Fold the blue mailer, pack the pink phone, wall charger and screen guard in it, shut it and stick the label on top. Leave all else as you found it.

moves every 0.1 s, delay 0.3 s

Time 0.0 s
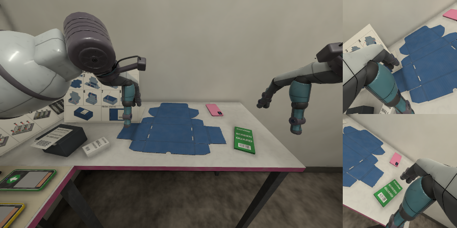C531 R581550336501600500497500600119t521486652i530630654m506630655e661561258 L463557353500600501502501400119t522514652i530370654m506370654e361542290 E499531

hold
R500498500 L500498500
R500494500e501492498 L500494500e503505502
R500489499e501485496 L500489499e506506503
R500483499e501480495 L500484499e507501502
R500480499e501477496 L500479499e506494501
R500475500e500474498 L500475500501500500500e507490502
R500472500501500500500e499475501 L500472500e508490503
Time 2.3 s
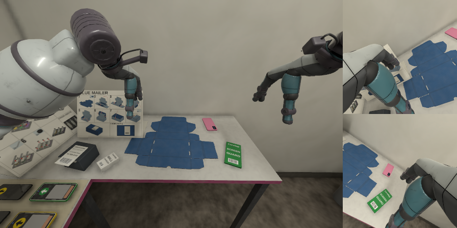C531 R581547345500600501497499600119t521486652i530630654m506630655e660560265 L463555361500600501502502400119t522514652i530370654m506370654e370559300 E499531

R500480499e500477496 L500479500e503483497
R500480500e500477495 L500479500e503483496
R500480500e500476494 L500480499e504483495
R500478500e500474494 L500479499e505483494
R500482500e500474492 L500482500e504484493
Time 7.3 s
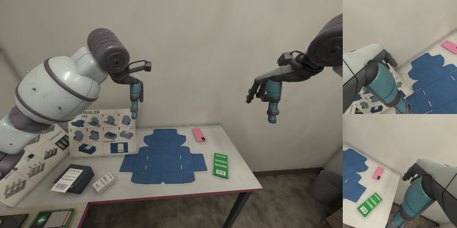C531 R581555356500600500497500600086t521486652i522629653m509555593e659560270 L463562373500600500502500400085t522514652i522371653m508445593e375570306 E499531

R493504500499500503500
R488506500498500505500e500501501
R484508500498500508500
R480510499497500510500e500501499
R474512497496500512500e500502499
R470514496495501514500e499502500
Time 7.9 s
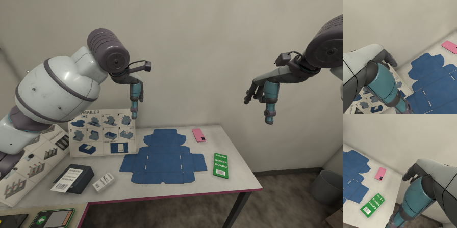C531 R578556356497600499497501600085t521486652i521629653m509554593e659561270 L463562373500600500502500400085t522514652i522371653m508445593e375570306 E499531

R466515495493502516500e499504501
R463516494492502518500e499505500
R459515492490503520500e499505501
R457515489488504523500e499506499
R455513486485505524500e500506499
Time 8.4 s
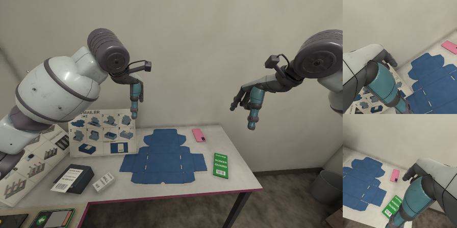C531 R563563354475596491498509600085t521486652i521629653m509554593e659562271 L463563373500600500502500400085t522514652i522371653m508445593e375570306 E499531

R454510485483507526500e499506499
R453509484479508527500e499507500
R453507483476510528500e499508499
R455504484473511528500e499508499
R457501485470513529500e498509499
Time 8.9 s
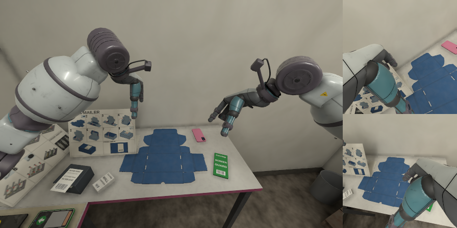C531 R539569347440576474498531595085t521486652i521629653m509554593e658565271 L463562373500600500502500400085t522514652i522371653m508445593e375570306 E499531

R461500488466514529500e498510499
R464499491462515528500e498510499
R468498495459516528500e498509499
R472499500457517527500e498510499
R477502506455518527500e497512500
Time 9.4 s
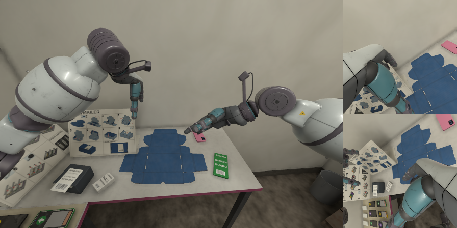C531 R515568339409521465490571570085t521486652i521629653m509554593e657569272 L463562373500600500502500400085t522514652i522371653m508445593e375570306 E499531

R481504511453518526500e496513501
R484509514453518525500e495514502
R486511516454518525500e494515503
R488514517456517524500
R490515517459517523500
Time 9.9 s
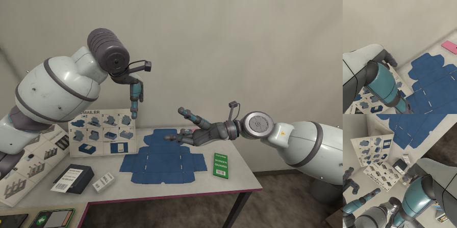C531 R501566343410458509458591503085t521486652i521629653m509554593e654576272 L463563373500600500502500400085t522514652i522371653m508445593e375570306 E499531

R491515515462516523500
R493515513464516524500
R495517511466515524500e487523505
R496516508468514524500e487519506
R497517505469514524500e486519507
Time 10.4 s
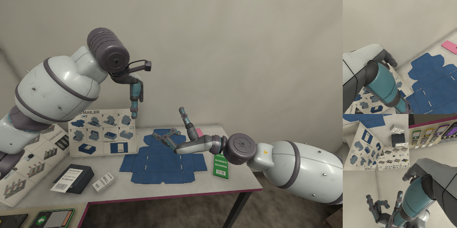C531 R497571353438453563424556467085t521486652i521629653m509554593e651583275 L463562373500600500502500400085t522514652i522371653m508445593e375570306 E499531

R498521503469514525500e486520506
R500522500471514525500e486520505
R501522497472513525500e486520504
R502525495473513525500e486520503
R503524493475514525500e485520504
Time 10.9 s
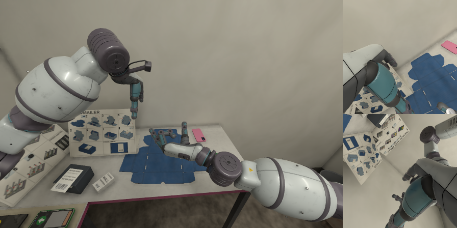C531 R496582359474482595404498473085t521486652i521629653m509554593e644594278 L463563373500600500502500400085t522514652i522371653m508445593e375570306 E499531

R503524491476514524500e485518503
R503526489477514523500e485519502
R504523488479514523500e486518501
R504523486480514522500e486517501
R505523485482514520500e487517501
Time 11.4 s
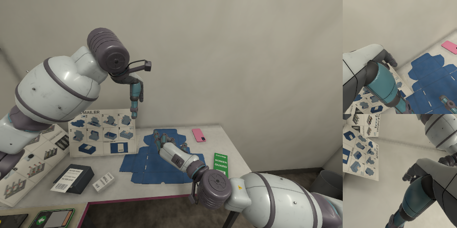C531 R499598356497527596416448512085t521486652i521629653m509554593e635605280 L463563373500600500502500400085t522514652i522371653m508445593e375570306 E499531

R505521485484513519500e487516501
R505520484485513518500e487515501
R504518484486513516500e487514501
R504516484488513514500e487512500
R505516485489512513500e488512500
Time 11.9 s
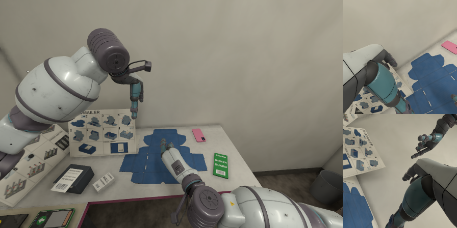C531 R501610349502555583443432546085t521486652i521629653m509554593e630612280 L463563373500600500502500400085t522514652i522371653m508445593e375570306 E499531

R505514485490511512500e490511500
R505513486492510511500e490510500
R504509488493510509500e490508500
R503509489494509508500e491507500
R503507490495507506500e493506500
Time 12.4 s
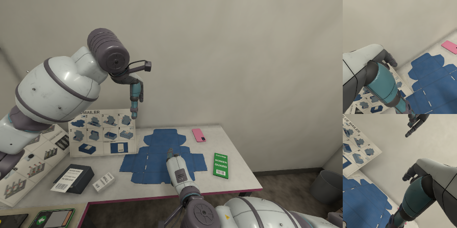C531 R504620339500574567477435572085t521486652i521629653m509554593e625618279 L463562372500600500502500400085t522514652i522371653m508445593e375570306 E499531

R503507491496506505500e494506500
R502505493496505504500e495505501
R501503496497504503500e496503501
R501502497e497502500
Re499501500
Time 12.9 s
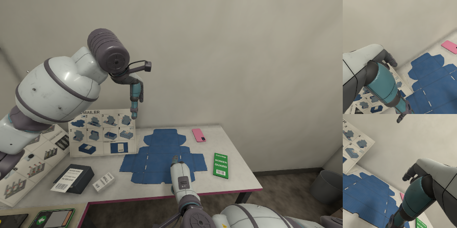C531 R506625334499579561494439579085t521486652i521629653m509554593e622621278 L463563373500600500502500400085t522514652i522371653m508445593e375570306 E499531

hold
R500500501
hold
hold
hold
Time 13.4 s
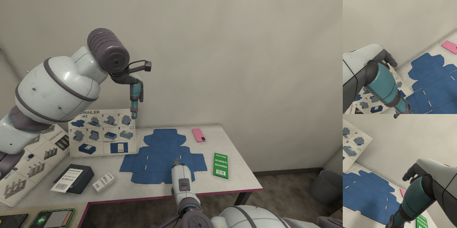C531 R506626333499581559498441581085t521486652i521629653m509554593e621622279 L463562373500600500502500400085t522514652i522371653m508445593e375570306 E499531

R493514500t500501500i500492502 L501513503500508500500e487496491
R485529499t500504501i500489502 L501527507500516500500e480499484
R480538499t500508501i500487501 L499535509499520500500e481509482
R481534500t500510501i500488500 L500535509499520499500e488516484
R489522500t500511501i500489500 L501534509500520499500e493523485
R497508499500500501500t500511500i500490500 L502535508500520500500e496526487
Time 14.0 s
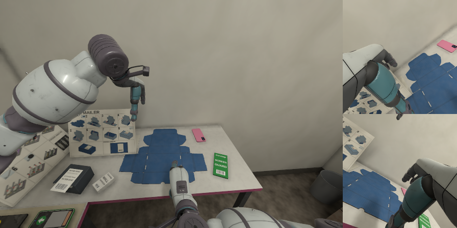C531 R502633333499581559498441581078t522489652i522620655m509554593e617627277 L463569374499600500487500401085t522514652i522371653m508445593e369570302 E499531

R501501499t500511500i500490494 L502535508500520500500
Rt500511500i501489488 L502535508500520500500
Rt500509498i501495492 L501534509500520499500
Rt500510491i501497492 L500534509499519499500
Rt502511484i501498494 L500534509499519500500
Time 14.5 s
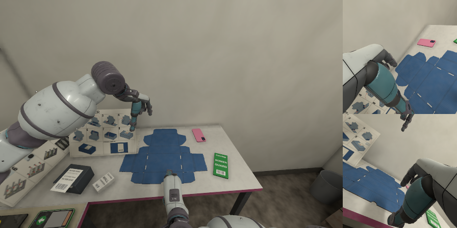C531 R499641332499581559499441581054t522504653i522604653m509554593e615629276 L464585378498600500457499410085t522514652i522371653m508445593e367580297 E499531

Rt502509494i500497499 L502534508500520500500
Rt500511501i502488495m500500497 L502534508500520500500
Rt499499500i500500499m499500500 L502533508500520500500
Rt499501497i500499500m500500501 L501533509500519500500
Rt500508495i500495499m500500498 L501534509500519500500
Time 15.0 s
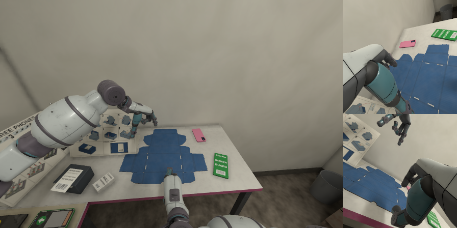C531 R499641333499581559499441581032t524522643i523595641m509554593e615629276 L465604383498600499425498433085t522514652i522371653m508445593e369588294 E499531

Rt502518495i503483495m501500496 L501534508499520500500
Rt501495498i500504499m500500501 L502533508499520500500
Rt501493495i500506498 L502534508500520500500
Rt500488497i498512500 L502534508500520500500
Rt500494498i499506501 L501533509500519501500e518505511
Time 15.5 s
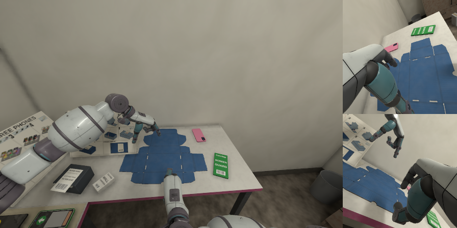C531 R499641333499581559499441581017t523532640i525584638m509555590e615629276 L465620387497600499408497460085t522514652i522371653m508445593e374593295 E499531

L501530508500518501500e518503512
Rt500498501 L501520505500512501500
hold
hold
hold
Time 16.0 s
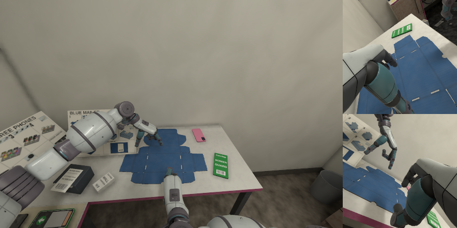C531 R499641333499581559499441581032t524522636i524594638m508554593e615629276 L466637391497600500400497494085t522514652i522371653m508445593e383597301 E499531

L500500500
hold
hold
hold
hold
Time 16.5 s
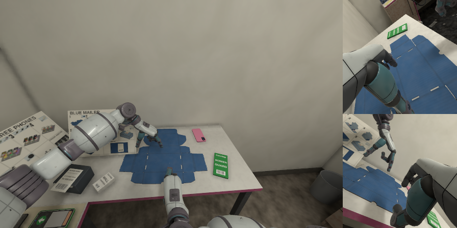C531 R499641333499581559499441581033t524521637i524595639m508554593e615629276 L466639392496600500400496498085t522514652i522371653m508445593e384597302 E499531

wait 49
R501512500501500500500 L500514500
R502524501e504502491 L500527501
R503531501502500500500e505503490 L500536500
R502528501e504503491 L500532501
R502529500502500500500e503504490 L500533501
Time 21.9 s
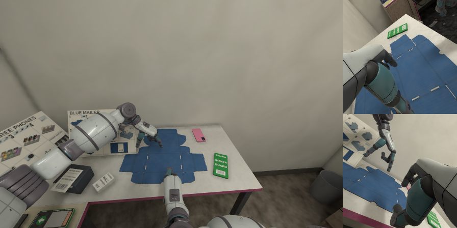C531 R499644333499581559499441581033t524521637i524595639m508554593e616630274 L466642392496600500400496498085t522514652i522371653m508445593e385600301 E499531

R502528500e503504491 L500531500
R502525501e502503493 L500523500
R501522501e501503494 L500517500
R500520500e500503495 L500511500
R500518500e499503496 L500511500
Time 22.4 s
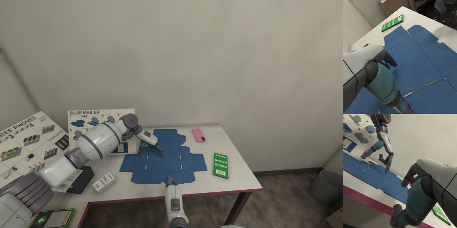C531 R500657333499579562499438579033t524521637i524595639m508554593e617631270 L466657392496600500400496498085t522514652i522371653m508445593e387604299 E499531

R500512500 L500512497
L500514494
L501514486
L503513478
L503513472i504502501
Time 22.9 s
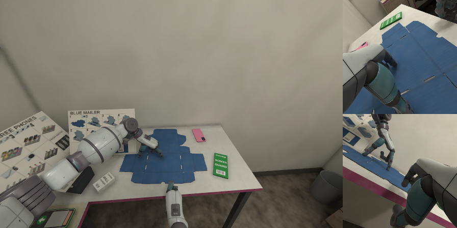C531 R500667334499579562499438579033t524521637i524595639m508554593e617633269 L466663393498600500400498498086t521514652i521370652m508445593e388607299 E499531

L501512471t505500501i506503502
L501512471t506500500i507504502
L501512472t507500501i507505503
L501513472t507500501i507507503e487502487
L501512471i507510504
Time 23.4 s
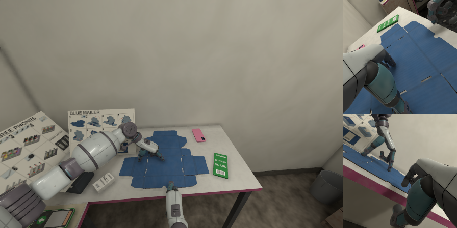C531 R500667334499579561499439579033t524521637i524595639m508554593e616633268 L467663384499600501400499497087t518514651i518368651m508445593e382609293 E499531

L501513471t506499501i507512505
L500514473t506498501i507514505
L500517482i506515505
L499520491i506516505
L498521495t504496502i506517505
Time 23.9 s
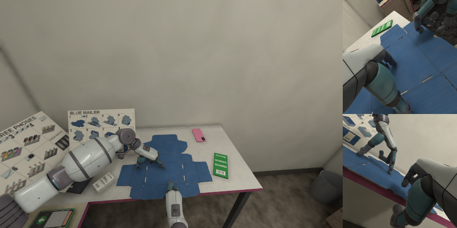C531 R500667334499579561499439579033t524521637i524595639m508554593e616633268 L469663371499600502400499497089t521516651i521368651m508445593e375610285 E499531

Lt504494502i506518505
Lt505493502
Lt505493503
Lt505492503i507517505
Lt505492503
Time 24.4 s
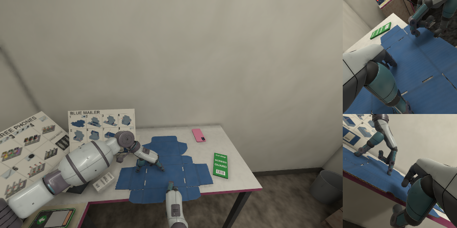C531 R500667334499579561499439579033t524521637i524595639m508554593e616633269 L469663368500600502400500497089t521517650i521370652m508445593e373611283 E499531

R499500503 Lt505491503
R499500504 Lt505491503
Lt506490503
Lt507490503i507518505
Lt505490503
